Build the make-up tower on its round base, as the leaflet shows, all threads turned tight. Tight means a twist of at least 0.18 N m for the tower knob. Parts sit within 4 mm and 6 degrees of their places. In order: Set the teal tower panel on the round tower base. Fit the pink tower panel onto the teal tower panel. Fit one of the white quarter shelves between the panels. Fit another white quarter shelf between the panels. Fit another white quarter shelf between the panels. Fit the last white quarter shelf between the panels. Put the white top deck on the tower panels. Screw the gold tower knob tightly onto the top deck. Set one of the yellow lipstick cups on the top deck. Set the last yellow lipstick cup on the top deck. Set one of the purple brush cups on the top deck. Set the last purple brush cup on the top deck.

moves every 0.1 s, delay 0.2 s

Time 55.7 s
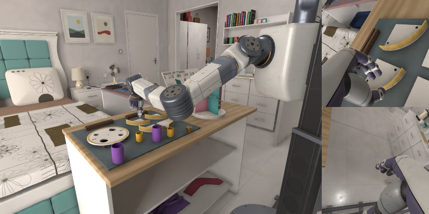C517 R716504535500600500481500598096t515488623i521606624m504606625r487607622l472604602e775500465 L469581488500600500513500401022t515472624i524435625m506434625r490460566l479461559e513539395

hold
L500506500
L500513501
L500519501
L500521500
L500518500
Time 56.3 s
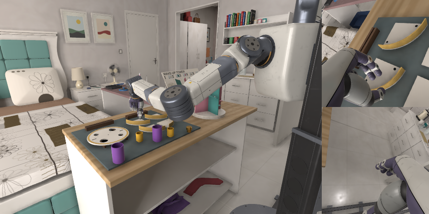C517 R717504535500600500481500598096t515488623i521606624m504606625r487607622l472604602e775500465 L469583489500600500513500401022t515472624i524435625m506434625r490460566l479461559e513539396

L500514500
L500509500
L500506500
L500502500
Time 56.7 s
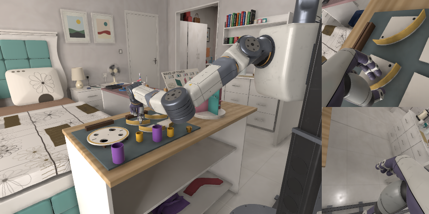C517 R716504535500600500481500598096t515488623i521606624m504606625r487607622l472604602e775500465 L469590489500600500513500401022t515472624i524435625m506434625r490460566l479461559e514542396

hold
Lt500496500i500504500m500504500
hold
Lt500496500i500504500m500504500
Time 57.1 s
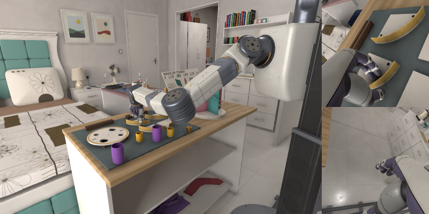C517 R716504535500600500481500598096t515488623i521606624m504606625r487607622l472604602e775500465 L469592489500600500513500401022t515472624i524435625m506434625r490460566l479461559e515542396

Lt500496500i500504500m500504500
Li500504500m500504500
Lt500497500i500505500m500504500
Lt500496500i500505500m500504500
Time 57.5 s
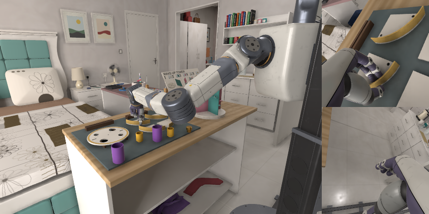C517 R716504535500600500481500598096t515488623i521606624m504606625r487607622l472604602e775500465 L469592489500600500513500401011t515466624i524440625m506440625r490460566l479461559e515542396

Li500505500m500504500
Lt500496500i500505500m500505500
Lt500496500i500504500m500505500
Lt500497499i499502499m500501499
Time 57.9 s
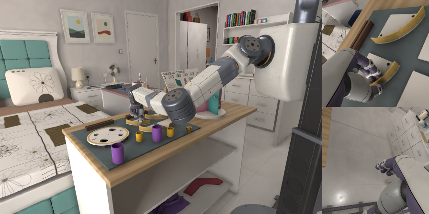C517 R716504535500600500481500598096t515488623i521606624m504606625r487607622l472604602e775500465 L469592489500600500513500401002t515463624i524446626m506445625r490460566l479461559e515542396

Lt501489496i498504498m500503498r500500497l500500498
Lt502483493i498507497m500506496
Lt502482493i498508496m500507496r500500497l501500497
L500499500i498510496m499508495r500500497
L500497500m499508496r500500497l501499497
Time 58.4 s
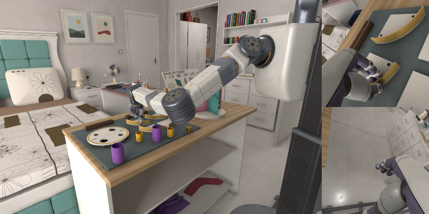C517 R716504535500600500481500598096t515488623i521606624m504606625r487607622l472604602e775500465 L469592489500600500513500401000t515461624i523447626m506446625r490460564l479461558e515542396

L500494500r500500497
L500490500r500500497l500500498
L500487500r500500497l500500498
L500484500
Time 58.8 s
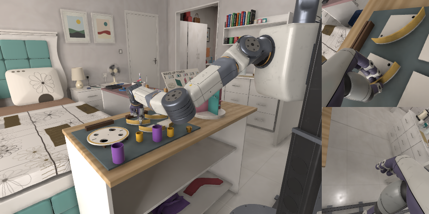C517 R716504535500600500481500598096t515488623i521606624m504606625r487607622l472604602e775500465 L469591489500600500513500401000t515461624i524448625m506447625r490460561l479460554e515542396

L500483500
L500488500r499499498l500499499
hold
hold
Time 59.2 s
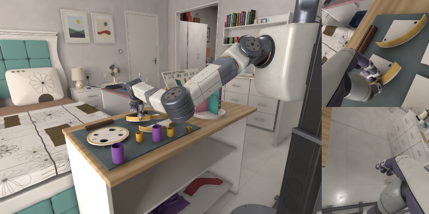C517 R716504535500600500481500598096t515488623i521606624m504606625r487607622l472604602e775500465 L469585488500600500513500401000t515461624i524448625m507446625r491460558l479460552e514540396

Lr500498499l500499499
hold
R500498500 L500499500e499495499
R500494500e500493499 L500494500e499491499
R500488500e500487499 L500488500e499486500
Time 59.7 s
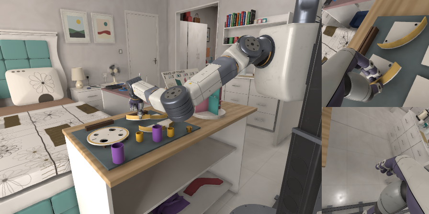C517 R716504535500600500481500598096t515488623i521606624m504606625r487607622l472604602e775500465 L469584488500600500513500401000t515461624i524448625m507446625r490458556l478459551e514540396

R500482500e500482500 L500482500e500482500
R500476500e500478502 L500476500e500478500
R500471500e499476504 L500471500e499476500
R500476500e500478502 L500475500e500478500
